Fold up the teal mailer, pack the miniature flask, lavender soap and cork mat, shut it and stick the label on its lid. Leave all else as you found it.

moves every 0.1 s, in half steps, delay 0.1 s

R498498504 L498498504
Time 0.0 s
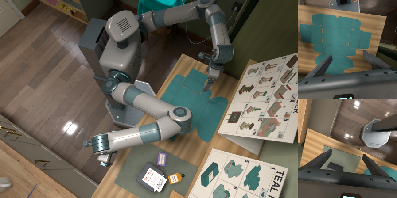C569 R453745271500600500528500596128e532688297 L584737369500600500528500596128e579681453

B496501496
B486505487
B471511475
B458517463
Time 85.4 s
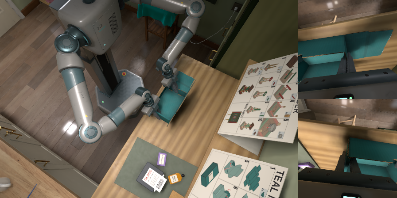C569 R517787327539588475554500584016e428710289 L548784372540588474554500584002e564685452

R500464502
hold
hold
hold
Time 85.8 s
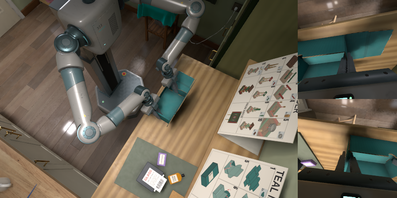C569 R516782327540588474554500584016e428708289 L548784372540588474555500584002e564685451

hold
R500500500500500500484
hold
hold
hold
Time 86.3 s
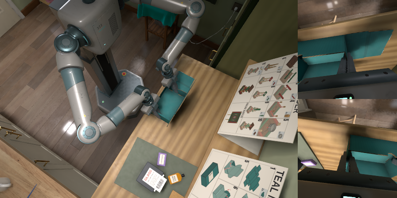C569 R516782327540588474554500584008e428708289 L548784372540588474555500584002e564685451

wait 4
R500504500
R500512500498500502500
R500520500496500503500
R500530500
R500538500493500505500
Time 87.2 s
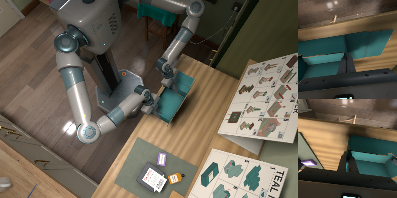C569 R516782327539588474554500584008e428708289 L548784372540588474555500584002e564685451

R500546500491500505500
R500550500
R498548500493500507500
R498542502
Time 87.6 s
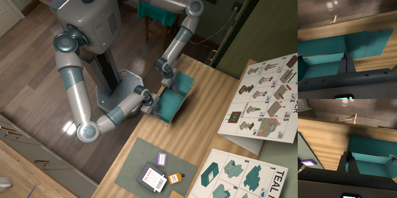C569 R517784327541587473554501584009e428709289 L548784372540588474555500584002e564685451

hold
hold
hold
R498532502 L498508504502500500528
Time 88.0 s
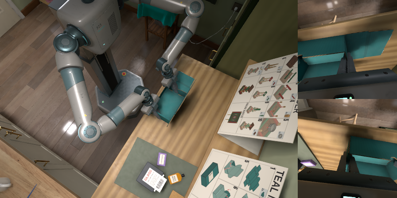C569 R517784327540587472554502584009e429709289 L548784372540588474555500584002e564685451

L494494503502500500540
L483454508500500500533
L470408516498500502504
L460382517495500507500
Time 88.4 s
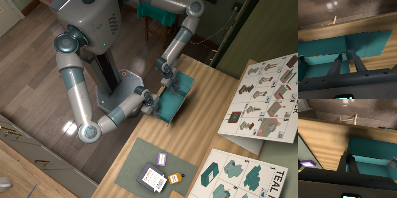C569 R517785327540587473554502584009e429710289 L547782373540588475555499584045e563685451

L455380505490500515490
L457400471487502525500
L455426436484504534488
L455454402483504540500
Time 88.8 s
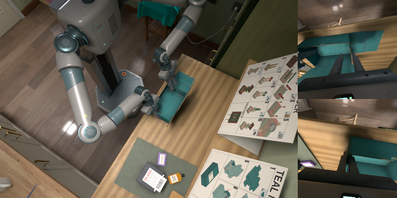C569 R517785327540587473554502584008e429710289 L539764372532590470555508583023e565673455

L454474384481506544488e494516481
L453484373480506546500e491534471
L453490369480508546497e487544460
L454496365483508542500
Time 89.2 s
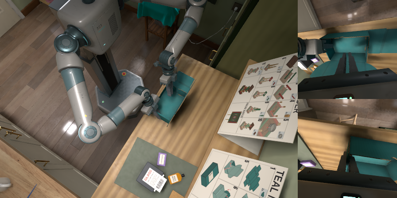C569 R517785327540587473554502584008e429710289 L531759352507591460552531580005e564676452

L456504366485510539495
L456512364486510533500
L461520370488508529500
L471534406492506519500
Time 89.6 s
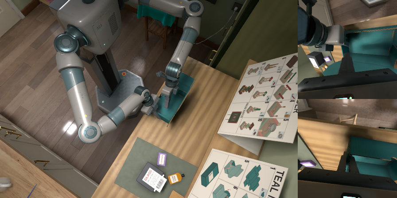C569 R517785327540587473554502584008e429710289 L524760330487588454548546574000e559685441

L484548446
L494550481
L500544498
L502538502
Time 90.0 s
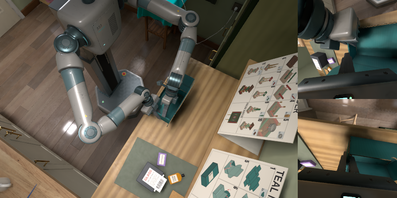C569 R517785327540587473554502584008e429710289 L522767323482586453547549573000e556691436

L502534502
L502536502
L502544502
L502544502
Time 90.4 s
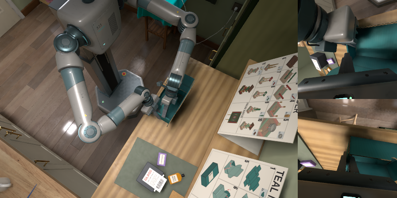C569 R517785327540587472554502584009e429710289 L521769323482586451547551572000e555694436

hold
hold
hold
L504548502
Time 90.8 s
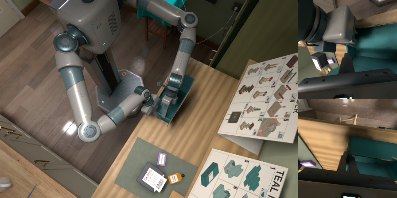C569 R517785327540587473554502584009e429710289 L522769323481585451547552572000e555695436

L504552502
hold
hold
hold
